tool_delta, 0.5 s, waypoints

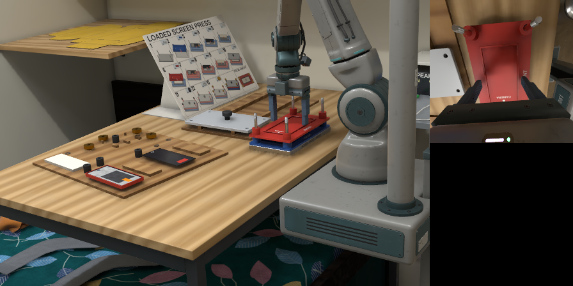R 168 557 1778, 0 100 0, 81 0 -58, 88. Base. Camera 1461, -2 33 94, 100 7 0

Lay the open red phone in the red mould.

R414458448499500470491 B500500500
